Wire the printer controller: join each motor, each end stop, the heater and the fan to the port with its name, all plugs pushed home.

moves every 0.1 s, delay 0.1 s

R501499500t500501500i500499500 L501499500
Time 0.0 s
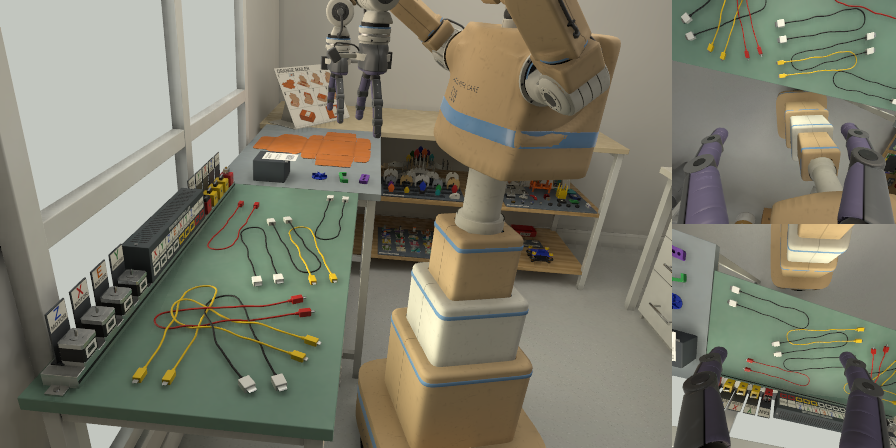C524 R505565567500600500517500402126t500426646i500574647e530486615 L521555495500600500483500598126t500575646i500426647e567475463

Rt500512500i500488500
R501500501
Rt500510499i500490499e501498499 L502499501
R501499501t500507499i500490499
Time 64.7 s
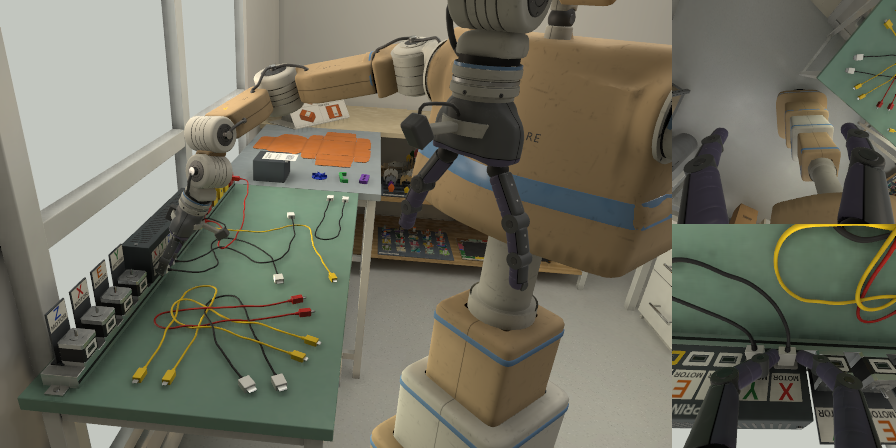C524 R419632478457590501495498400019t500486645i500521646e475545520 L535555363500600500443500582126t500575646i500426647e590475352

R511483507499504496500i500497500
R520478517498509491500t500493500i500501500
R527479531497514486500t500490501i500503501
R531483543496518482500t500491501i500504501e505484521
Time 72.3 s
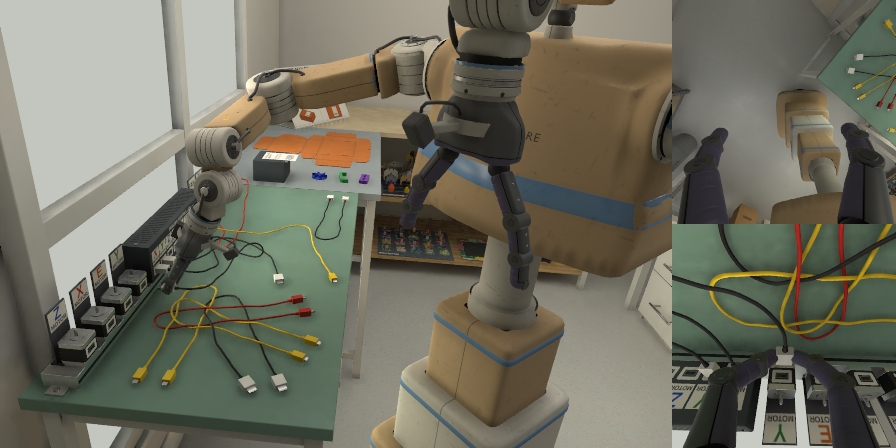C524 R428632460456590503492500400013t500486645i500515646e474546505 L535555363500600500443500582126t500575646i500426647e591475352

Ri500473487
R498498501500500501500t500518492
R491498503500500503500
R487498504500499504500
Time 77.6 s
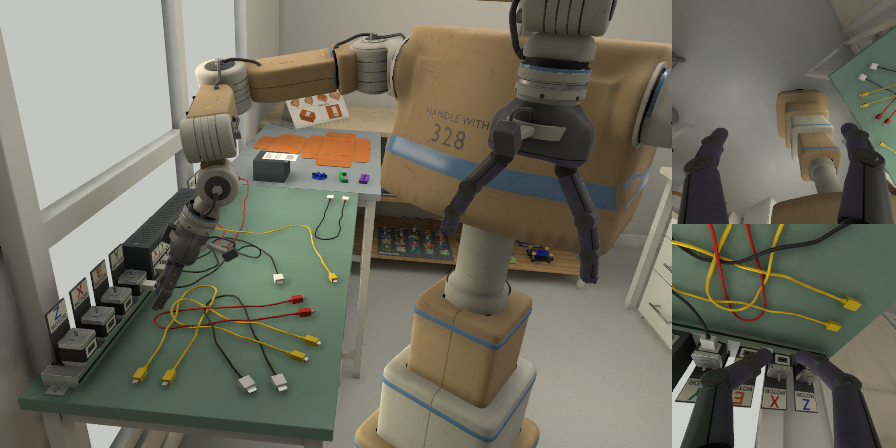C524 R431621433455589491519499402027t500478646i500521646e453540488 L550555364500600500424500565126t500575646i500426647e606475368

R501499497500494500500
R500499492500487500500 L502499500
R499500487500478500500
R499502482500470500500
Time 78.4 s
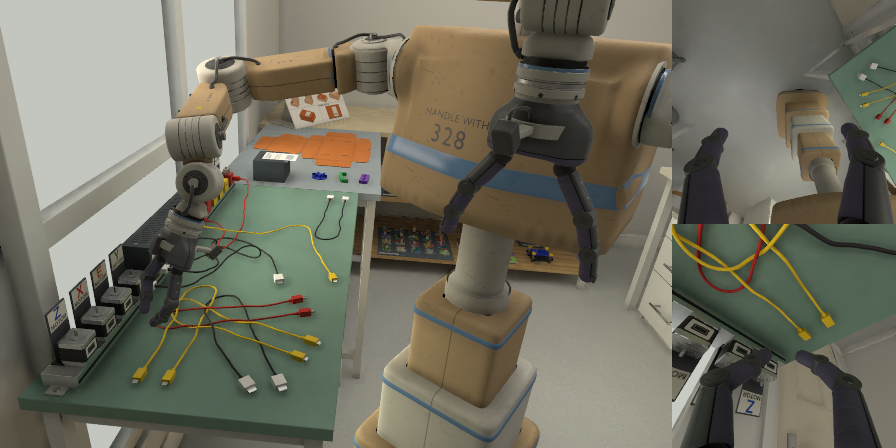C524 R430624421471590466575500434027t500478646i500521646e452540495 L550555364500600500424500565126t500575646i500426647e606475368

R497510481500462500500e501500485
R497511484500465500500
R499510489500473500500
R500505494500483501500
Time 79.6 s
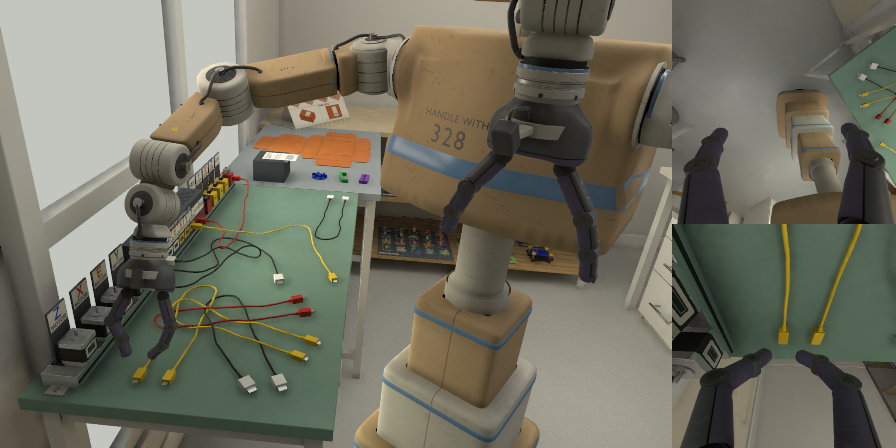C524 R428635411496590456600500490027t500478646i500521646e454545485 L550555364500600500424500565126t500575646i500426647e606475368

R502518500
R502510500t500504500i500496500
R501503500
hold
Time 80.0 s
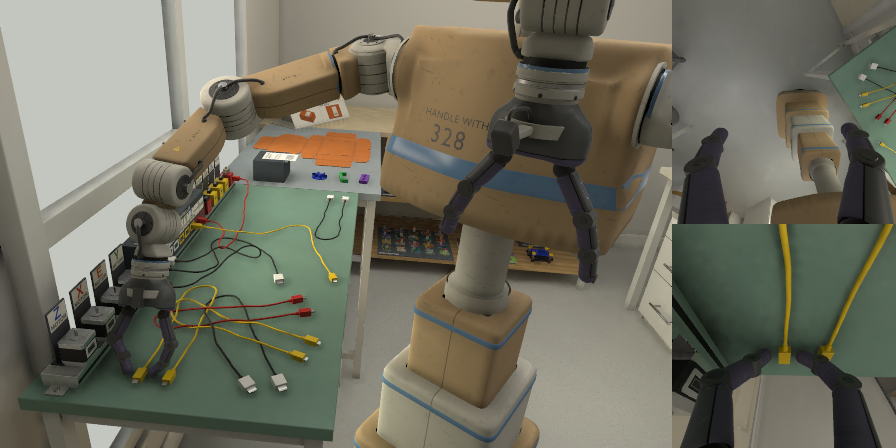C524 R428642411495590456599500489024t500480646i500520646e456548483 L550555364500600500424500565126t500575646i500426647e606475368

Rt500504500i500496500
Ri500496500
Rt500504500i500496500
Rt500504500i500496500
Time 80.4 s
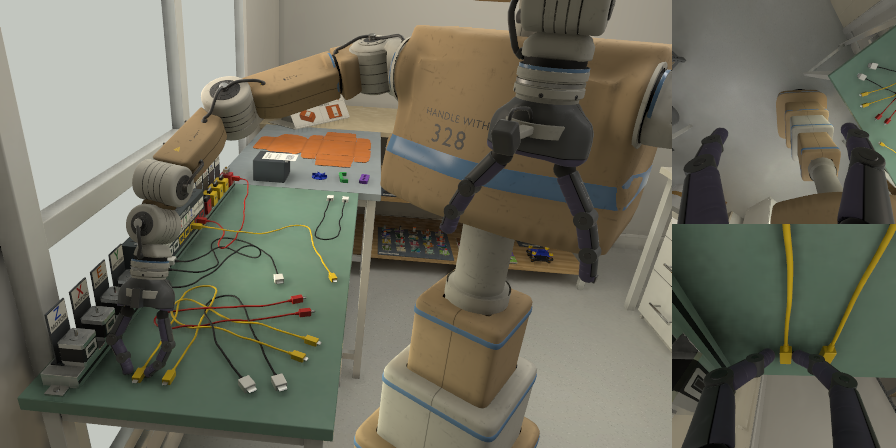C524 R428641411495590456599500489017t500482646i500516646e456548483 L550555364500600500424500565126t500575646i500426647e606476368

Rt500504500i500496500
Rt500505500i500496500
Rt500505500i500496500
Rt500507497i500491496
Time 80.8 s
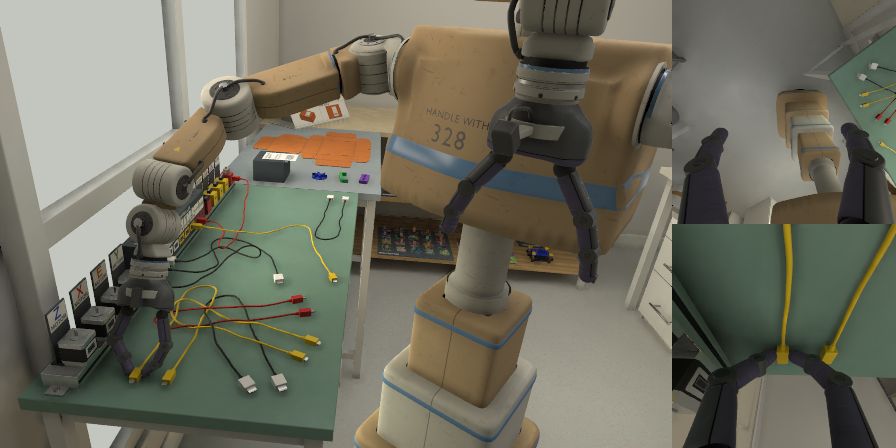C524 R427641411494590456599501488012t500484647i500512647e456548483 L550555364500600500424500565126t500575646i500426647e606476368

R505502501t500521489i500470483
Rt500533479i500456465
Rt500536475i500452459
Rt500535477
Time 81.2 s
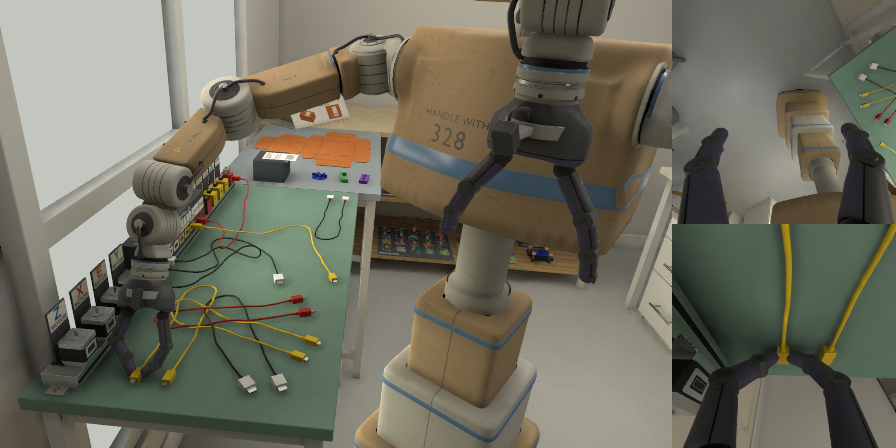C524 R428642411495590456599500489007t500487644i500510645e456549483 L550555364500600500424500565126t500575646i500426647e606476368

R503497502
R503491503500501500500
R503480508500505500500t500532480i500454463
R505471515500509500500t500527484i500460471
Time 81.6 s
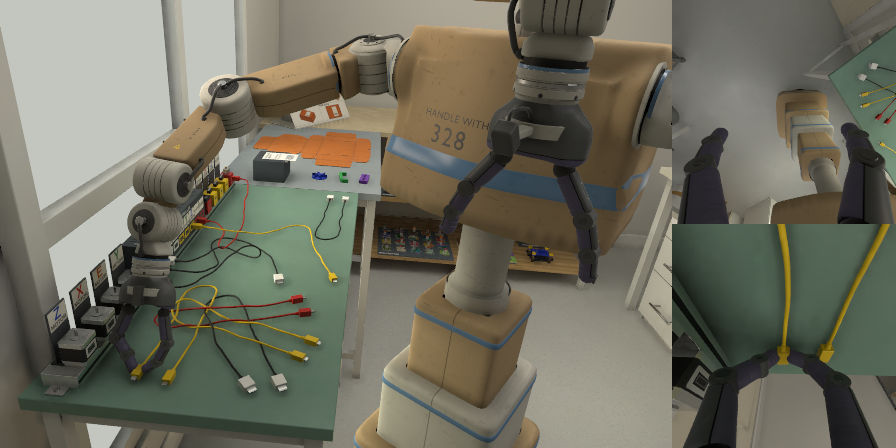C524 R428638412494590456599500486007t500487644i500510645e454546486 L550555364500600500424500565126t500575646i500426647e606475368

R506468528500514500500t500522489i500466479
R508470540500518500500t500517492i500472484
R509475548500520499500t500521490i500467480
R510482553500521499500t500526486i500463475e502487546
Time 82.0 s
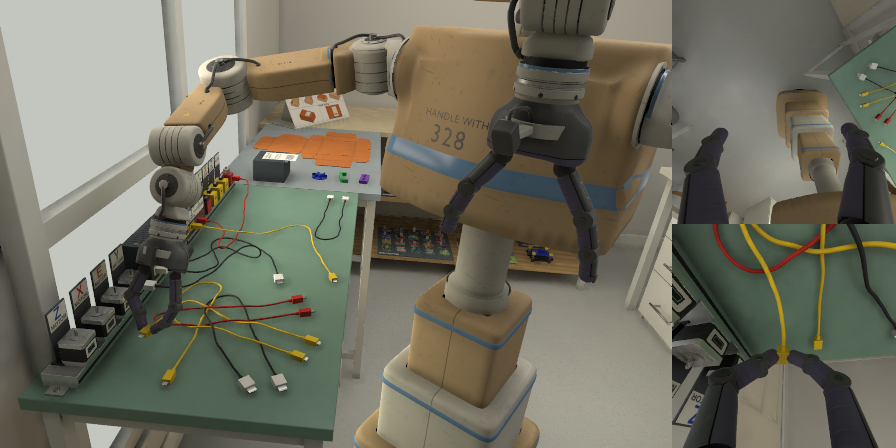C524 R430626428483590459592500462008t500486645i500510645e451540506 L550555364500600500424500565126t500575646i500426647e606475368

R510486554500521499500t500529483i500459470
R510489556500521500500t500532480i500456465
R509492556501521500500t500535477i500453460
R509493557501522499500
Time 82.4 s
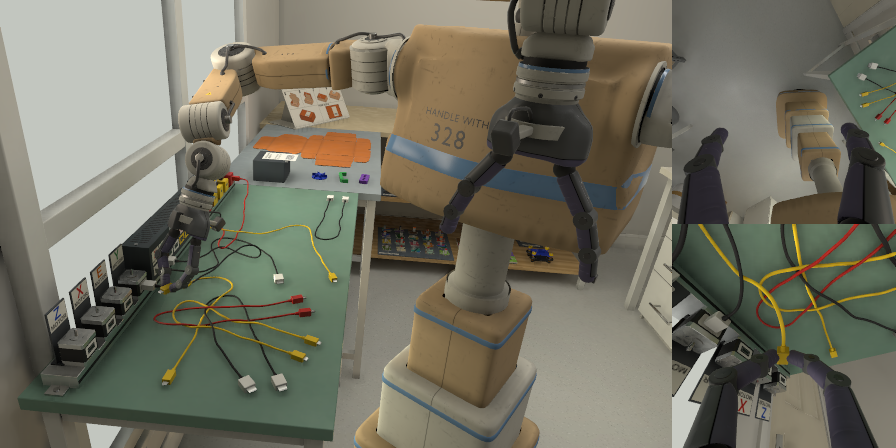C524 R432622452471590466576500435007t500487645i500510645e454535526 L550555364500600500424500565126t500575646i500426647e606475368

R509494556500522499500
R508496557500522500500
R508498557501521500500
R508500556501521500500
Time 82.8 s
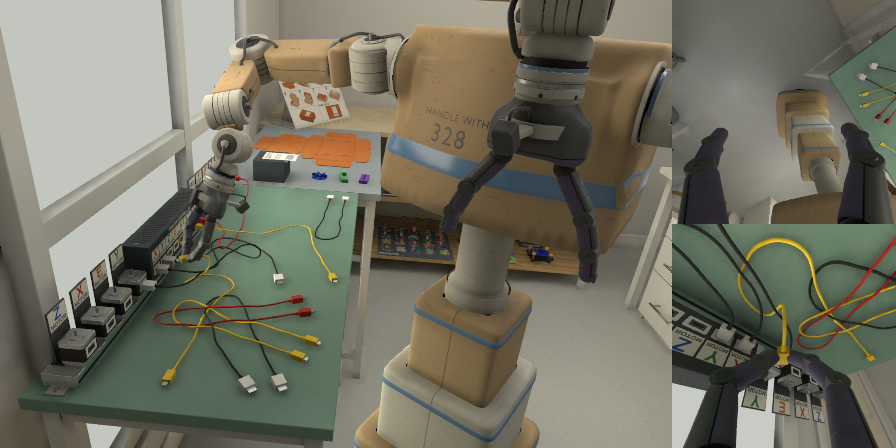C524 R434621477462590477551500414007t500487644i500510645e462532542 L550555364500600500424500565126t500575646i500426647e606475368

R507502556500521500500t500530482i500457467
R506503555500521500500t500525487i500463475
R505506555501521500500t500519491i500470482e522494523
R503509554501521500500t500516493i500475486
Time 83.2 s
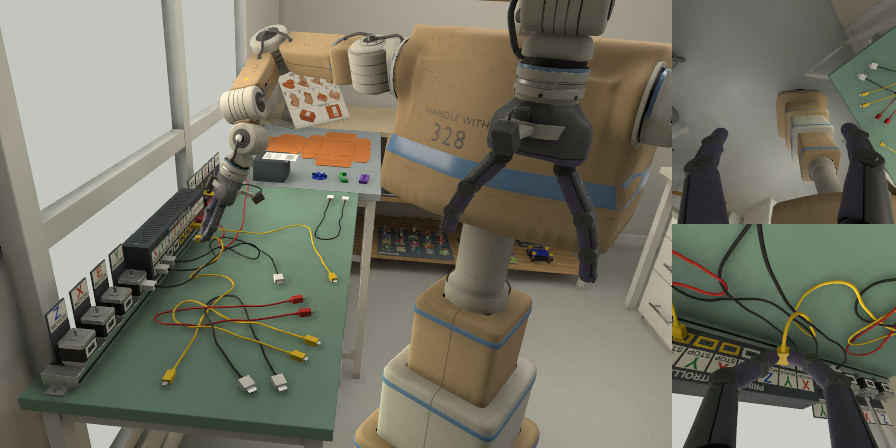C524 R435623501457590490522500402007t500487645i500510645e471528555 L550555364500600500424500565126t500575646i500426647e606476368

R501514549500521500500
R499518543500519500500
R497517530500514500500
R497512517500509500500t500519491i500472484
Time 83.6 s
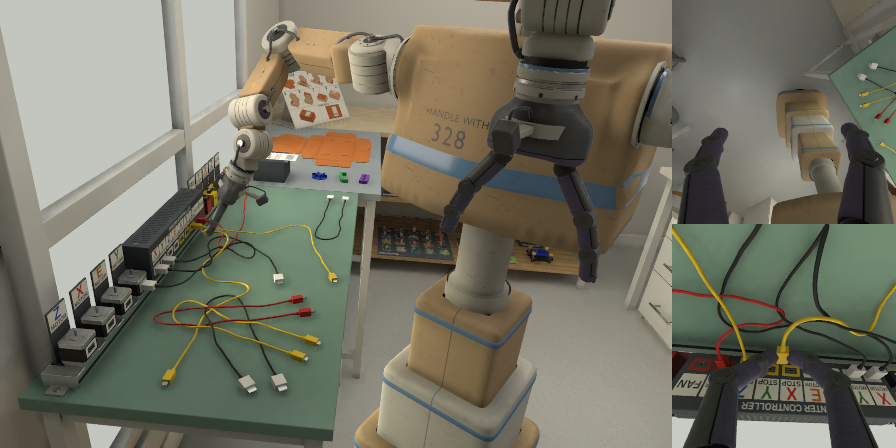C524 R434630519456590502495500400008t500486645i500510645e475527558 L550555364500600500424500565126t500575646i500426647e606476368

R499506507i500473485
R501501502t500517492i500475486
hold
hold
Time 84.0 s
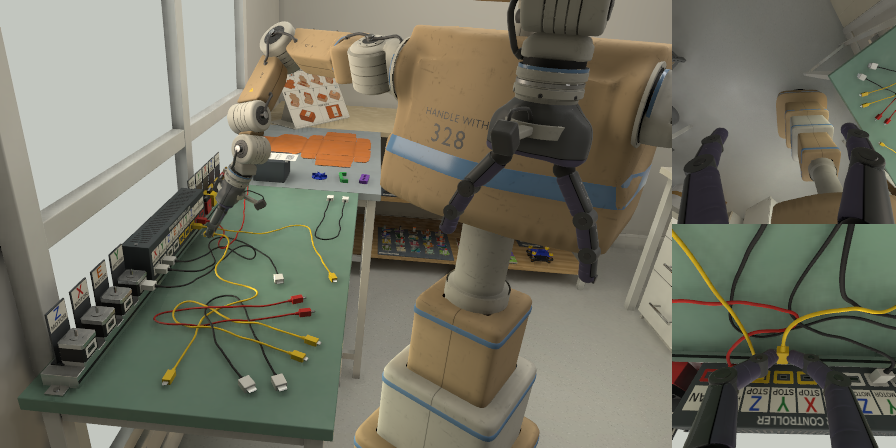C524 R433632521457590504491500400008t500486645i500510645e475528558 L550555364500600500424500565126t500575646i500426647e606476368

hold
hold
R500498500
R493497499500500503500
R485496499501500505500
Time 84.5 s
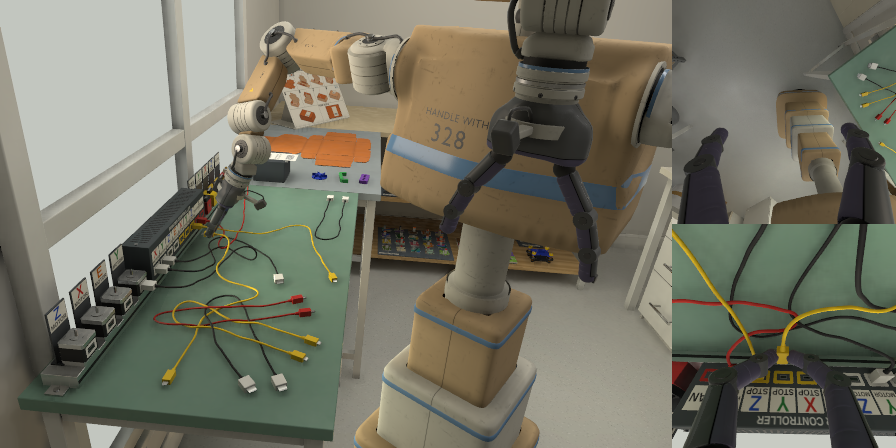C524 R433632521456590504491500400008t500486645i500510645e474528558 L550555364500600500424500565126t500575646i500426647e606476368

R484497501
R486498502
R491498502
R496498500
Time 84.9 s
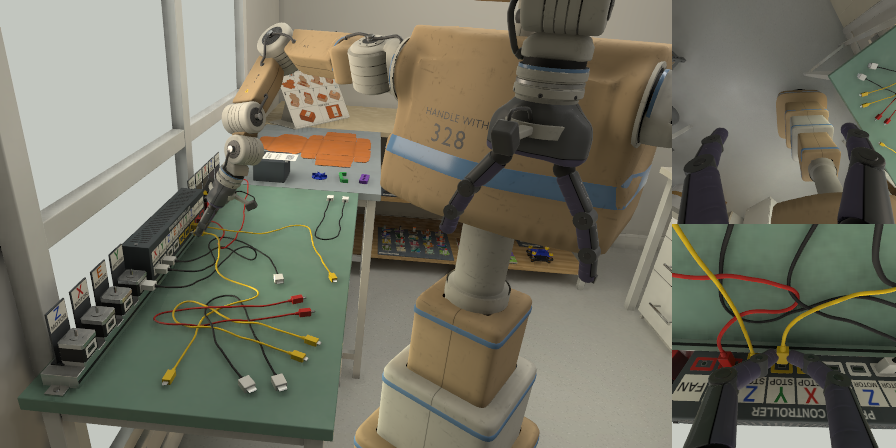C524 R426631521453588504491500400008t500486645i500510645e473528556 L550555364500600500424500565126t500575646i500426647e606476368

R498498500
R498498500
R498498501
R498498501
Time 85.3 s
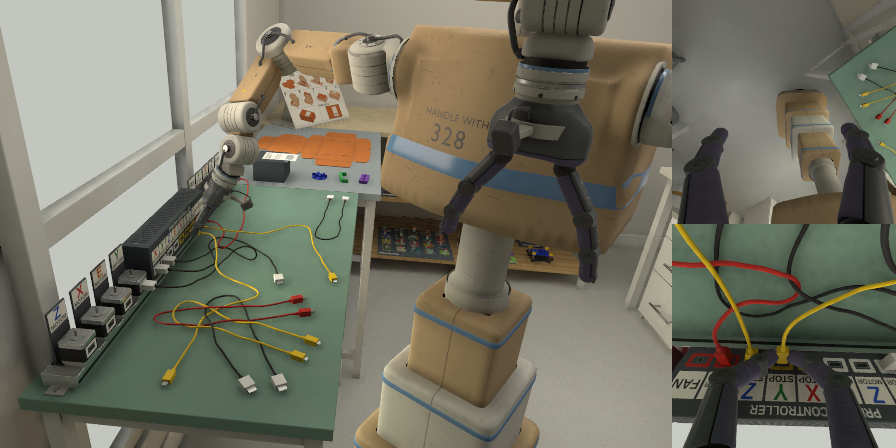C524 R424631521453588504491500400008t500486645i500510645e473529556 L550555364500600500424500565126t500575646i500426647e606476368

R497499501t500521490i500470483
R496499501t500525487i500465478
R495499501t500528484i500461473
R493499501t500531481i500457468
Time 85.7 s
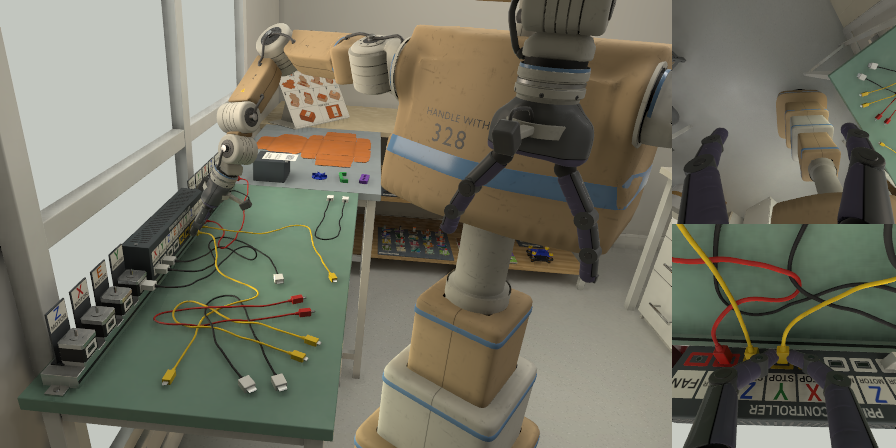C524 R424631521453588504491500400007t500486645i500510645e472529555 L550555364500600500424500565126t500575646i500426647e606476368

R492498501t500534478i500454462
R491498501t500535477i500452460
R492498501t500534477
R491498500
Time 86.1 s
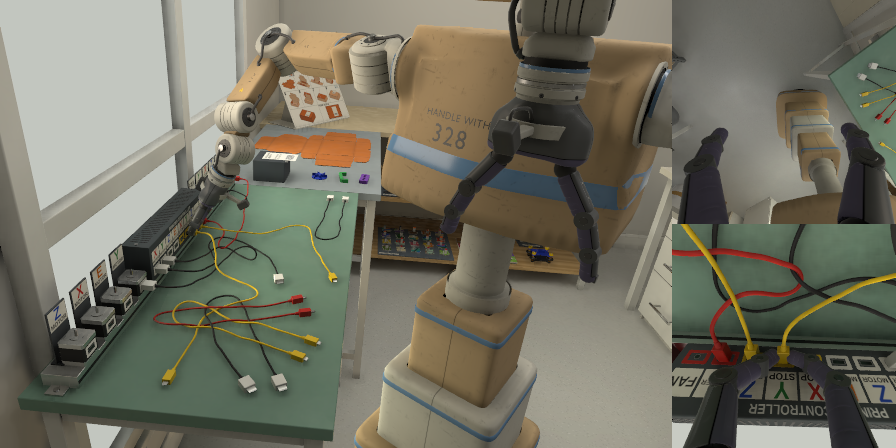C524 R422632522454589504492500400007t500487644i500510645e472529555 L550555364500600500424500565126t500575646i500426647e606476368

hold
R491498500
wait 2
R496498500500500501500t500519490i500472484
R501498500t500501500i500499500
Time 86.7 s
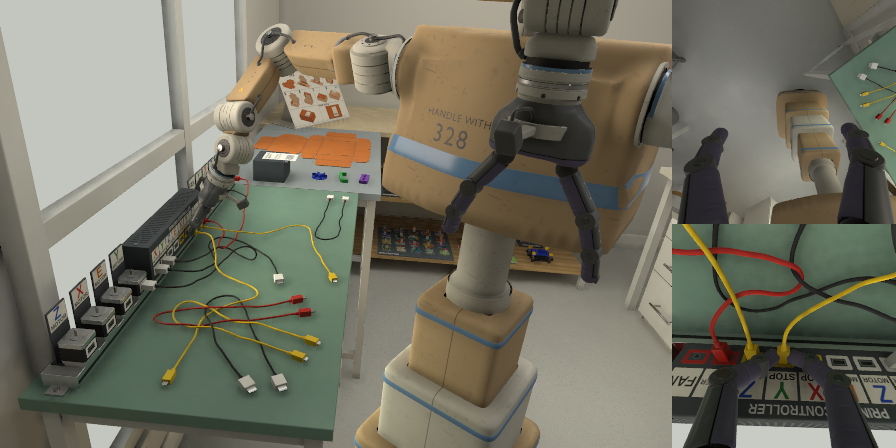C524 R422632522454589504492501400007t500487644i500510645e472529555 L550555364500600500424500565126t500575646i500426647e605476368

R502498500500500500500t500498500i500502500
R502497501t500497500i500503500
R503494501
R506490499501498501500
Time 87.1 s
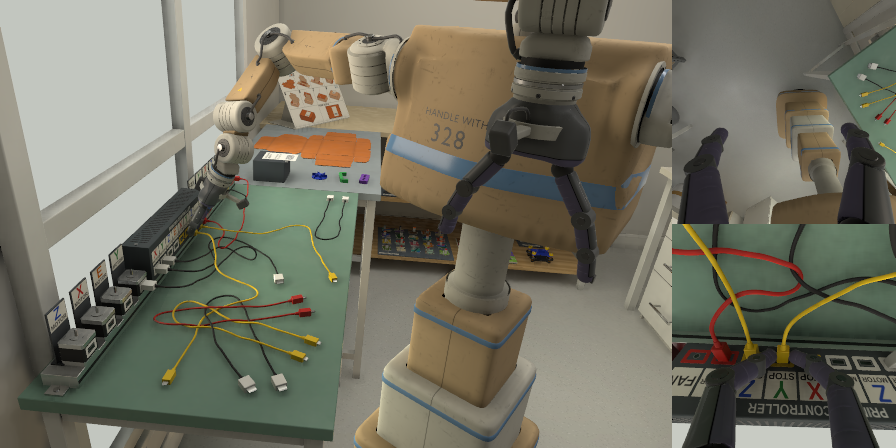C524 R423631522454589504492501400014t500483645i500514646e472528556 L550555364500600500424500565126t500575646i500426647e606476368

R510484490500493500500t500502500
R515479480500487500500t500496500i500508500
R520480466500479500500t500493501i500510501e506498506
R523485455500473500500t500493501e502502501
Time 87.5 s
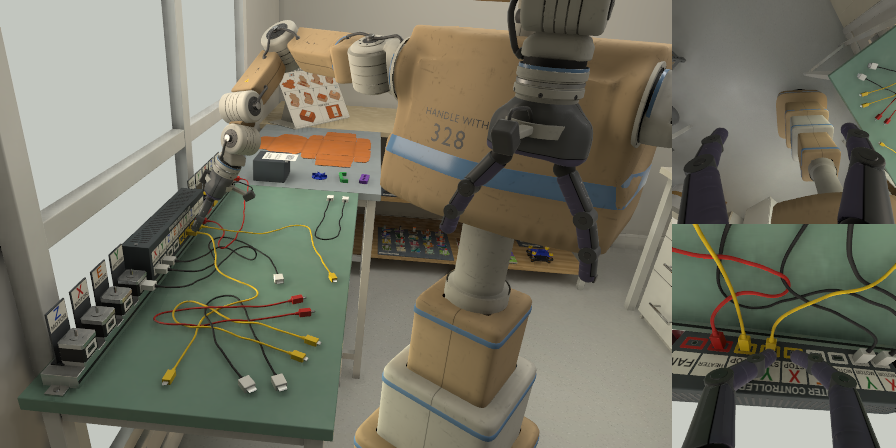C524 R429624513454589496511501401023t500480645i500519646e476527559 L550555364500600500424500565126t500575646i500426647e606476368

R523489449500471499500t500496501
R523493445500469499500t500498500
R523496444500469499500i500502500
R522497445499470500500t500499500i500501500
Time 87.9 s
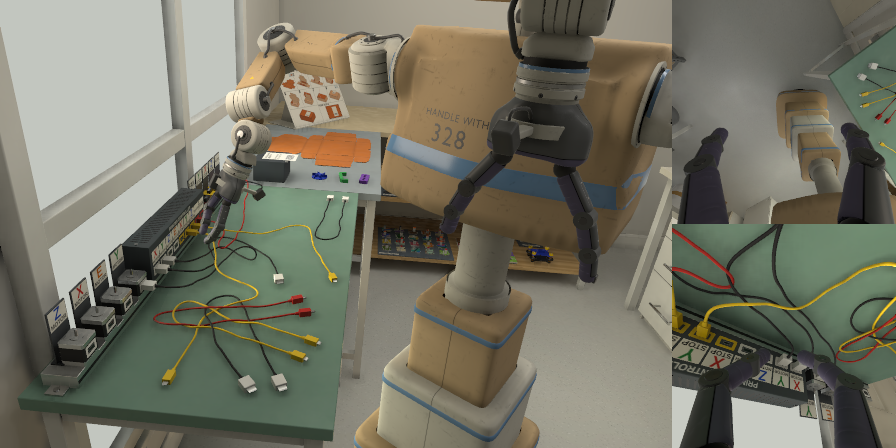C524 R439621490461589477553501415031t500476646i500524647e471529554 L550555364500600500424500565126t500575646i500426647e606476368

R522497443499469500500
R521498444500470499500
R521499444500470499500
R520500445500470500500
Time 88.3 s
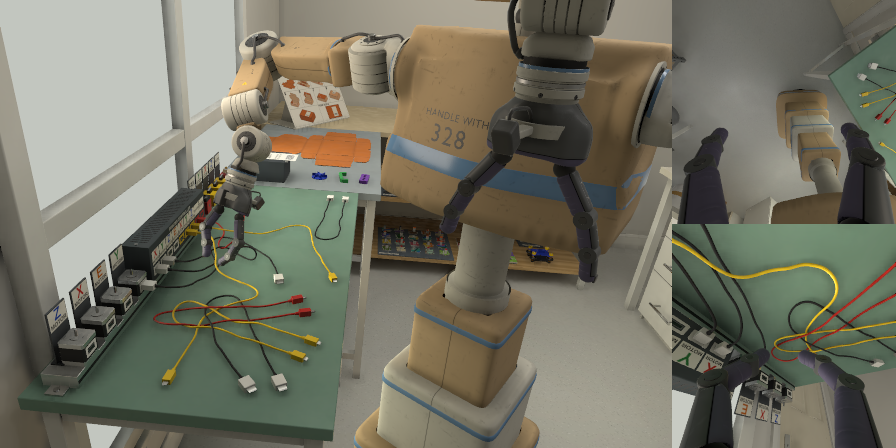C524 R449621466476590463585501447032t500475646i500524647e462533542 L550555364500600500424500565126t500575646i500426647e606476368

R520501443500469500500e476509457
R521502443500469500500e478507452
R520502445500470500500e482507450
R520504444500470499500e485507446
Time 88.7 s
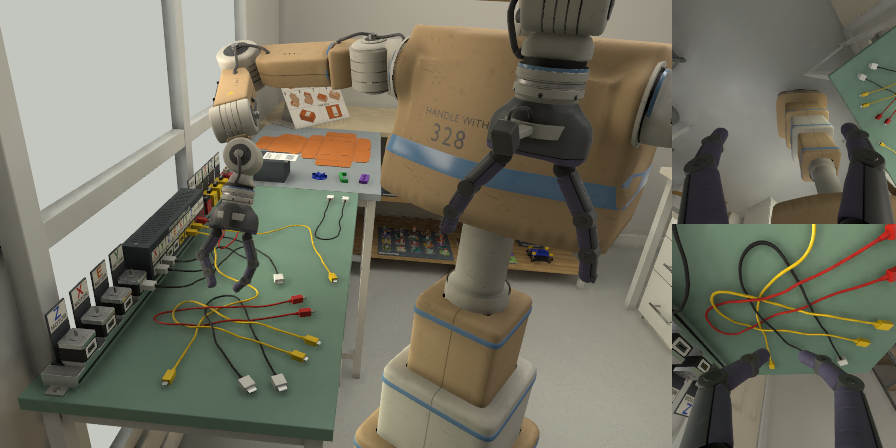C524 R459623442495590456600501490032t500475646i500524647e453537522 L550555364500600500424500565126t500575646i500426647e606475368

R520505444500470500500
R520507443500470500500
R519510446500471500500
R517511453500473500500
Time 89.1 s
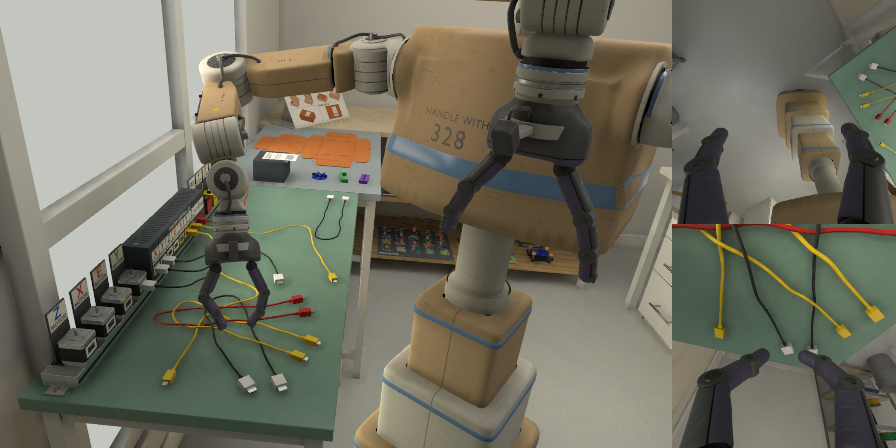C524 R468627418515590459594500534032t500475646i500524647e451540496 L550555364500600500424500565126t500575646i500426647e606475368

R513511466500479501500
R508508478500487501500
R504504490499494500500
hold
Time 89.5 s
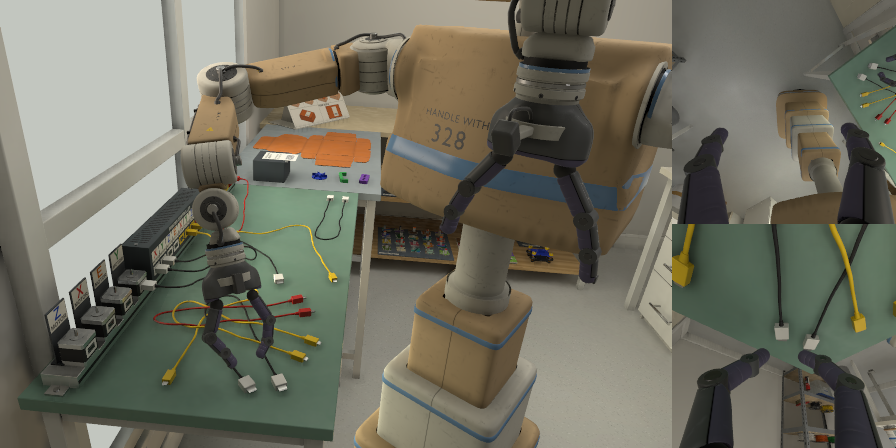C524 R472631407524590464584500554032t500475646i500524647e455542482 L550555364500600500424500565126t500575646i500426647e606475368

R501499501
hold
hold
hold
R500506501500497501500
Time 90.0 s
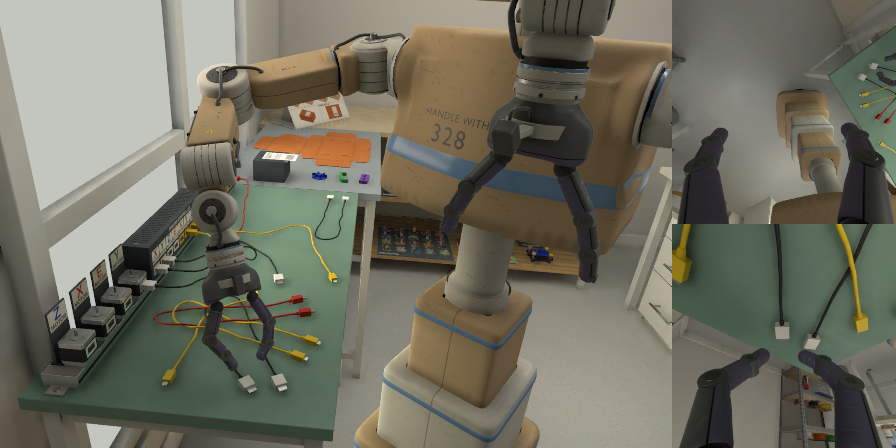C524 R472631407524590463584500554032t500475646i500524647e454542483 L550555364500600500424500565126t500575646i500426647e606475368

R498514501500495501500
R498520500500495500500
R499522500500496500500
R500517501
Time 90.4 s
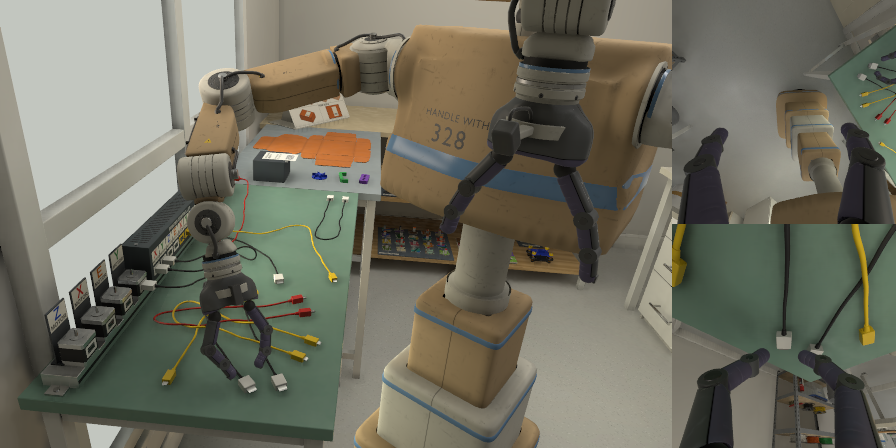C524 R471638407526590465581500559032t500475646i500524647e457547479 L550555364500600500424500565126t500575646i500426647e606475368

R501510501t500504500i500495500
hold
R501502501t500504500
Rt500504500i500495500
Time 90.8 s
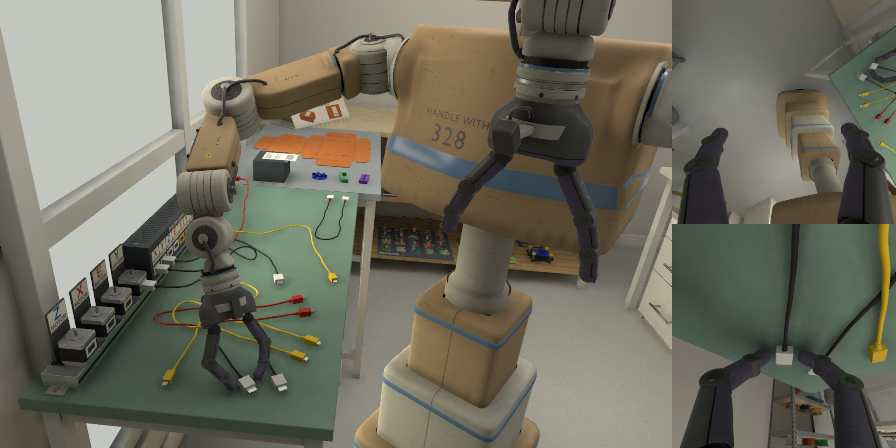C524 R471641407526590465580500560027t500479646i500522646e457548479 L550555364500600500424500565126t500575646i500426647e606475368

Rt500504500
R501502501t500504500
Rt500504500i500495500
Rt500504500
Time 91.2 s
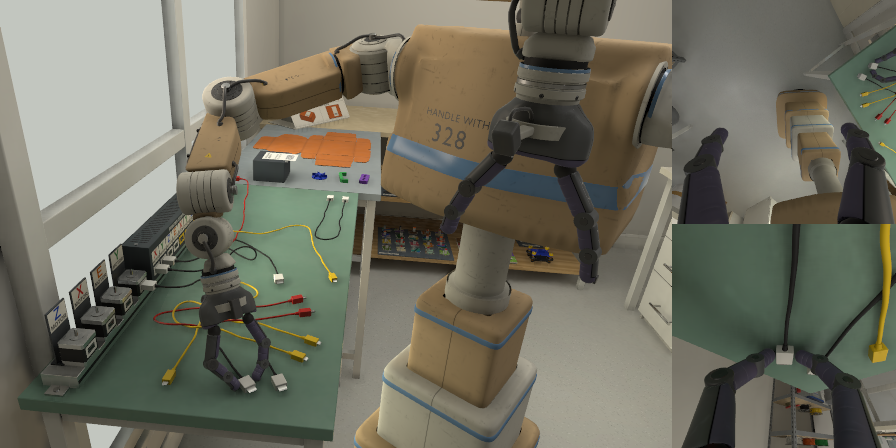C524 R471641407526590465580500560020t500483646i500520646e457548479 L550555364500600500424500565126t500575646i500426647e606476368

Rt500505500i500495500
R501502502501500500500t500505500i500501500
Rt500501500i500498500
Rt500514493i500477490
Rt500527484i500457474
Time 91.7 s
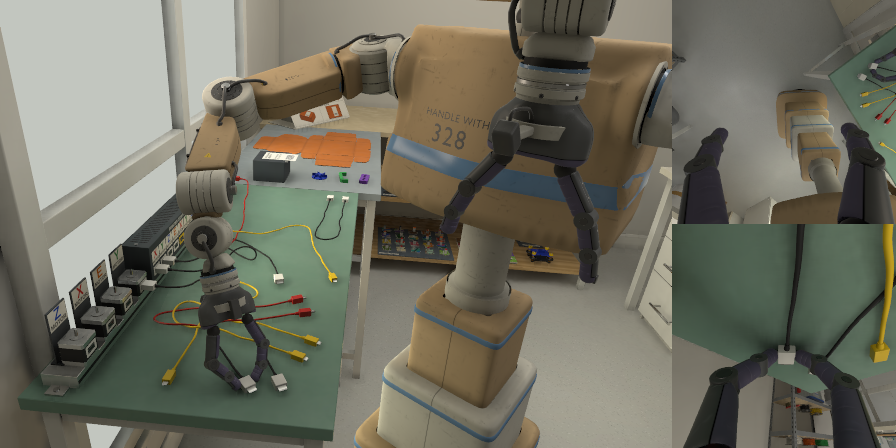C524 R471641407526590465580500560016t500486646i500518646e457548478 L550555364500600500424500565126t500575646i500426647e606475368

Rt500536475i500450461
Ri500451462
R502497503t500535477
R502492503501502500500i500451463
